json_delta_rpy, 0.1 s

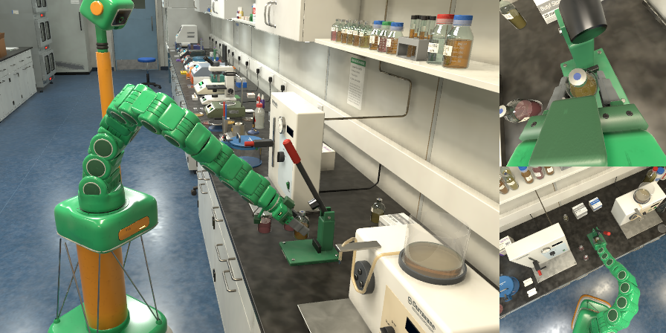R 776 240 94, 66 42 -63, 54 -84 1, 54. Camera 1360 -994 810, -51 79 -35, 84 55 2

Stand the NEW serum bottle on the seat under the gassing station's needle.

{"arm": {"position": {"x": -18.0, "y": 9.5, "z": 12.0}, "grip": 0.46}}
